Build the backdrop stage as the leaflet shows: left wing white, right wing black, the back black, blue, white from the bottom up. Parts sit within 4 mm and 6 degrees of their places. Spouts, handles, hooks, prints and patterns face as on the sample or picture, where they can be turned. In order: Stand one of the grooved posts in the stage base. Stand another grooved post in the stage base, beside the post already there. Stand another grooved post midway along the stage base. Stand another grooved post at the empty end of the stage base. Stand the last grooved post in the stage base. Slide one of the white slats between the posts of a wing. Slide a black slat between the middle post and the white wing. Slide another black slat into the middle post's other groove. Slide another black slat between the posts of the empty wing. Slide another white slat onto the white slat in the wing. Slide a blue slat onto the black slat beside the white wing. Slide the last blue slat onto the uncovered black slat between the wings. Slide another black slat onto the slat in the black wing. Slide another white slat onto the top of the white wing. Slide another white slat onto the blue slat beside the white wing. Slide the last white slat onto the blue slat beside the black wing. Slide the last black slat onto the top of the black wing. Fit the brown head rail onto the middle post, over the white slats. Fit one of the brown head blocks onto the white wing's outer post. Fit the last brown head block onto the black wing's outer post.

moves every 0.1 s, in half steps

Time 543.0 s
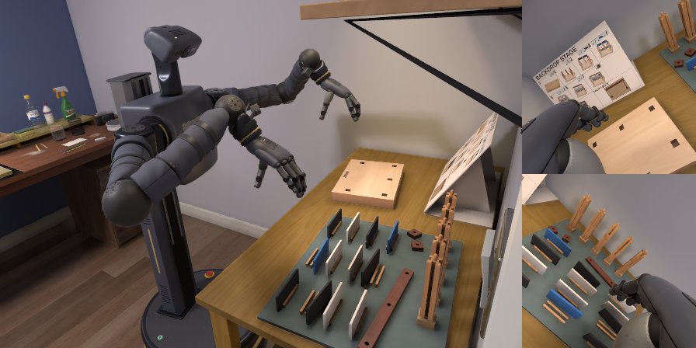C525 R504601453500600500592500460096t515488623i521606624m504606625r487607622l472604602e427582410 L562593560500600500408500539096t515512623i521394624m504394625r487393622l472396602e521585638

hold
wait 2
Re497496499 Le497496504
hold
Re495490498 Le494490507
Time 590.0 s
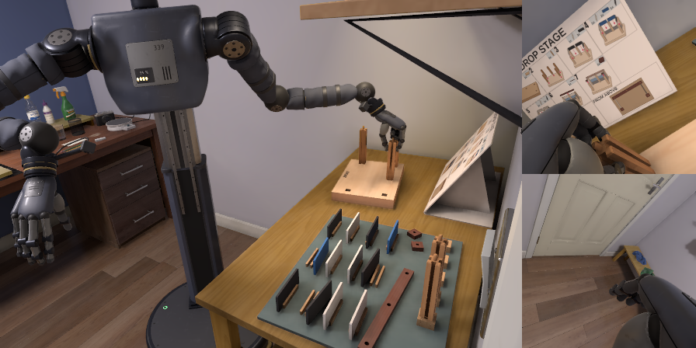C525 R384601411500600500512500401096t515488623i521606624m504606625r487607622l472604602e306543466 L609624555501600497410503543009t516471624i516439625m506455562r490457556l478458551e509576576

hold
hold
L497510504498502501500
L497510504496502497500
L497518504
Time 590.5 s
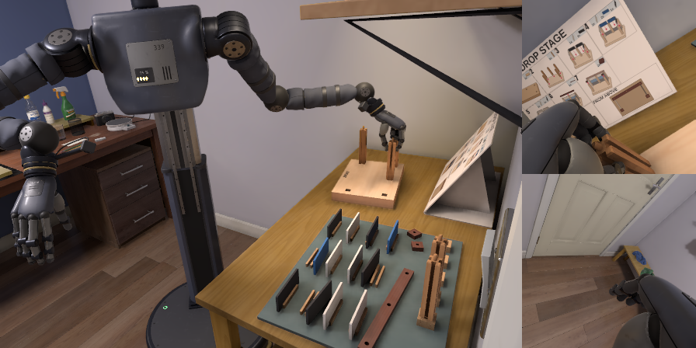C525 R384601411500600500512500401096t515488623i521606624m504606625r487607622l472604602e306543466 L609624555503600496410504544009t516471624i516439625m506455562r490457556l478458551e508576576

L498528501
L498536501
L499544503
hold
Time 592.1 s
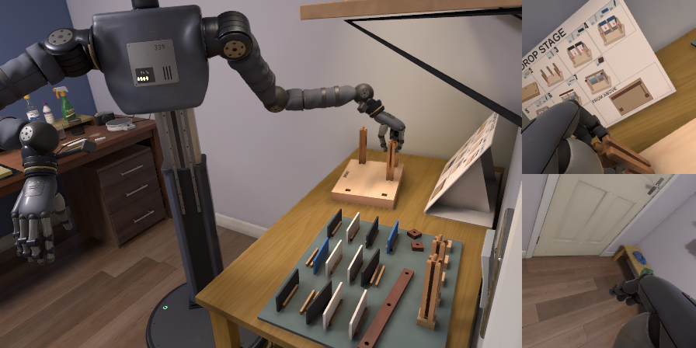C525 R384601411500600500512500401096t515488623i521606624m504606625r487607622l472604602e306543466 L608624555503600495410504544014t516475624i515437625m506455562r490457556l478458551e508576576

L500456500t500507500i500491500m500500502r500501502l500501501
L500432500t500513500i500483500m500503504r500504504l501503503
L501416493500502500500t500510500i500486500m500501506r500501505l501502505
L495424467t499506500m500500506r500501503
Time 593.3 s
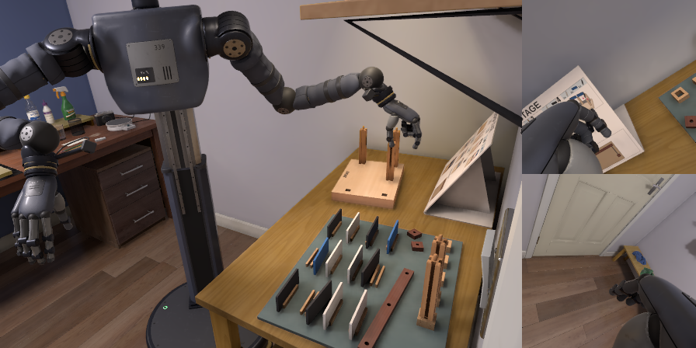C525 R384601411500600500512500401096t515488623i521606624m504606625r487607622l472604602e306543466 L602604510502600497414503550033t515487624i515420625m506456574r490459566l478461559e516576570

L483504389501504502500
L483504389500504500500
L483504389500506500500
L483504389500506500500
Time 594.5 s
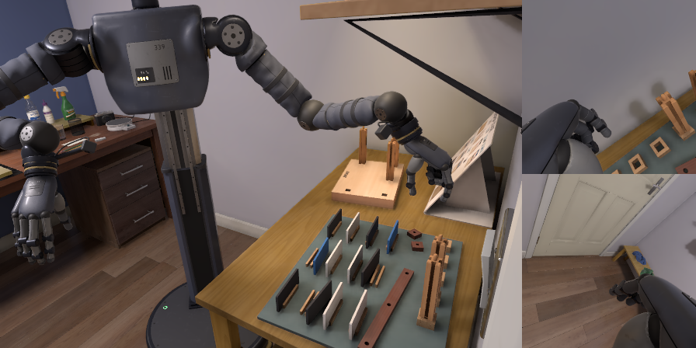C525 R384601411500600500512500401096t515488623i521606624m504606625r487607622l472604602e306543466 L590607437500600499419501559033t515487624i515420625m506456574r490460566l479461560e534578524

L482506391500504500500
L483508393500506500500
L483512402
L487518429
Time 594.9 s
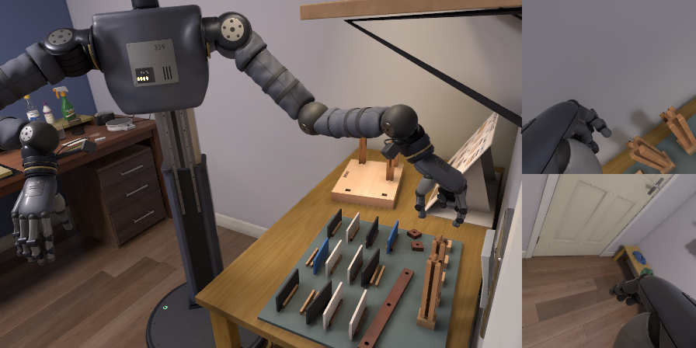C525 R384601411500600500512500401096t515488623i521606624m504606625r487607622l472604602e306543466 L587609415500600500421500561033t515487624i515420625m506456574r490460566l479461560e533575503

L492524460499502498500
L497516484
L499506498
hold
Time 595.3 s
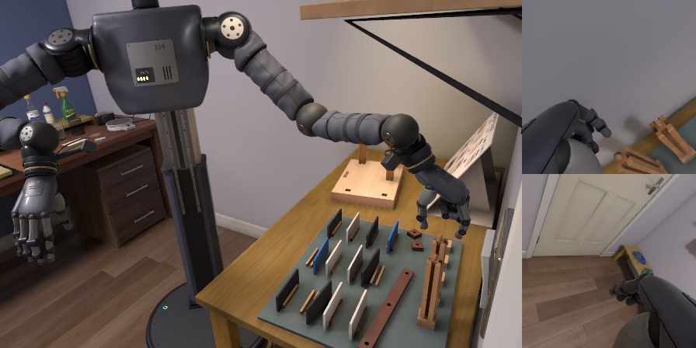C525 R384601411500600500512500401096t515488623i521606624m504606625r487607622l472604602e306543466 L586612411501600500421501562033t515487624i515420625m506456574r490460566l479461560e531574498

hold
L500516500t500496500i500504500
L501534502501498502500t500495500i500505500
L499548503t500495500
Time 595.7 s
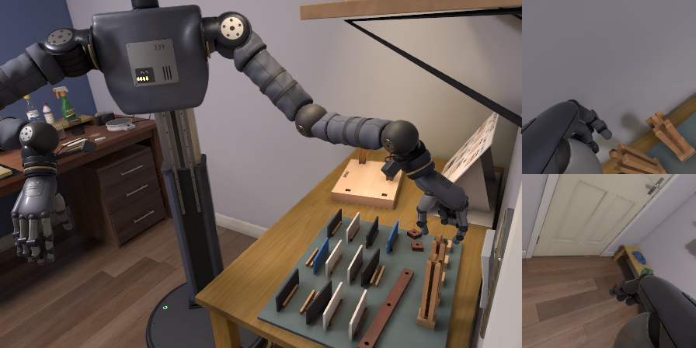C525 R384601411500600500512500401096t515488623i521606624m504606625r487607622l472604602e306543466 L586617412500600500421500561028t515483624i515424625m506456574r490460566l479461560e531575498

L499550503t500496500i500505500
L498542501t500496500i500504500
L500528500498500501500t500496500i500504500
L500514500t500496500i500504500
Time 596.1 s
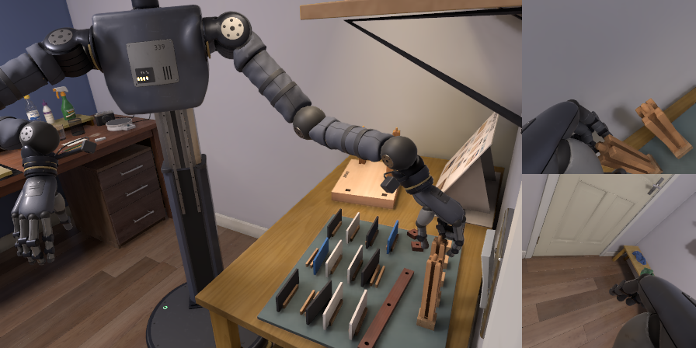C525 R384601411500600500512500401096t515488623i521606624m504606625r487607622l472604602e306543466 L586625412499600500421500561021t515479624i516428625m506456574r490460566l479461560e529576498

Lt500496500i500504500
Lt500496500i500504500
Lt500496500i500504500
Lt500496500i500504500
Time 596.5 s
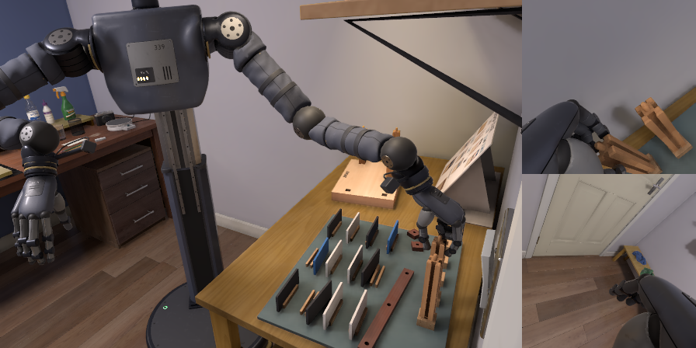C525 R384601411500600500512500401096t515488623i521606624m504606625r487607622l472604602e306543466 L586625412499600500421500561014t515474624i516433625m506457574r490460566l479461560e529576498

Lt500496500i500504500
Lt500496500i500502500
Lt499496500i499500500
Lt499500500i500502500
Lt500493498i501509498m500500499r500500499l500500499
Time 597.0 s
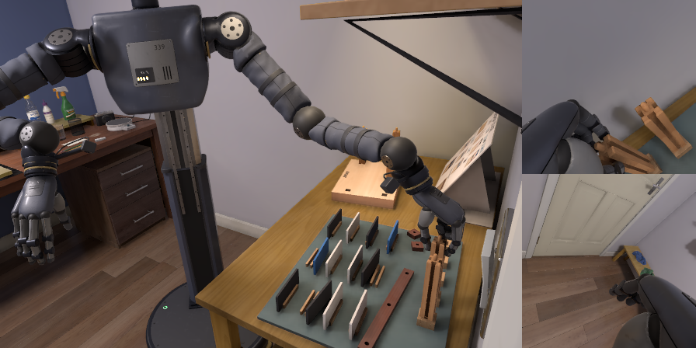C525 R384601411500600500512500401096t515488623i521606624m504606625r487607622l472604602e306543466 L586625412499600500421500561011t515471625i515434626m506457574r490460566l479461560e529576498

L500498500t501486496i502517495m500500497r500500497l500500497
L500482500t502481494i503521493m500500497
L501462502i503519493m500500497r500500497l501500497
L502444510t502480493i503519493m500500497r500500497l501499497
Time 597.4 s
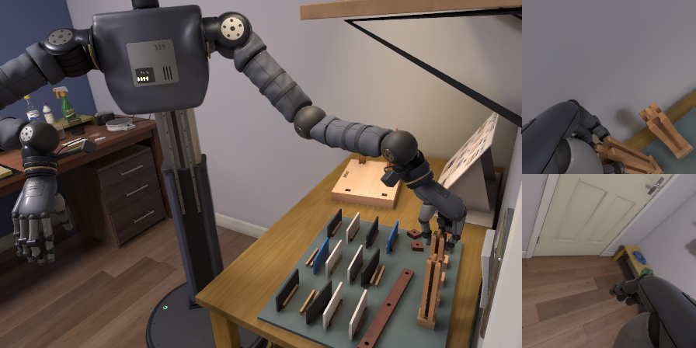C525 R384601411500600500512500401096t515488623i521606624m504606625r487607622l472604602e306543466 L586620412499600500421500561008t515470624i516438625m506456570r490460562l479461556e530576499

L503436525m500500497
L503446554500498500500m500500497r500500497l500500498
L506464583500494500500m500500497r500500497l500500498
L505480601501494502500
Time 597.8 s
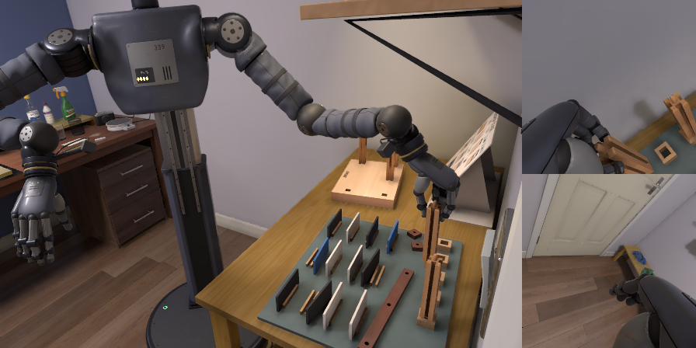C525 R384601411500600500512500401096t515488623i521606624m504606625r487607622l472604602e306543466 L587610426500600499419500559008t515470624i515437625m507456567r491460559l479460553e533577509

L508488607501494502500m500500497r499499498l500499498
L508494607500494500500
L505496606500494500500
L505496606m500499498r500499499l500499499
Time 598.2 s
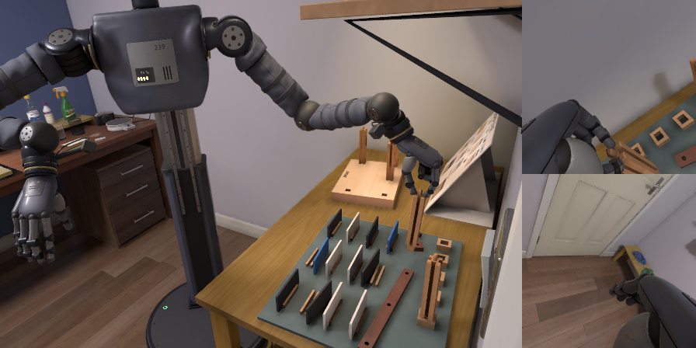C525 R384601411500600500512500401096t515488623i521606624m504606625r487607622l472604602e306543466 L588608449500600499417500556000t516460621i517448622m507456564r490459557l479459552e532580529

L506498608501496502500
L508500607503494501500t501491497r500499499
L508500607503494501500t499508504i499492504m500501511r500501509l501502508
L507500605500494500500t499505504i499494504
